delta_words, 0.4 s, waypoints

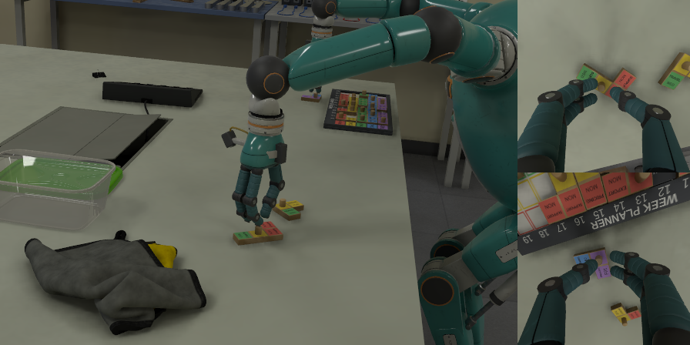R 207 490 2022, 1 100 -1, -40 0 -92, 16, tips 0 -17 146, 12 16 147, -12 16 147. L 34 490 1085, 0 100 0, 61 0 79, 16, tips 0 17 145, 12 -16 147, -12 -16 146. Base. Camera 539, 2 36 93, 100 -7 0

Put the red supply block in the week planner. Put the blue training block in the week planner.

R left 1 down 5 away 13 close 1t500500500i500499500m500499500 L right 3 down 15 near 3 close 10t500495500i500505500m500505500 B500500500
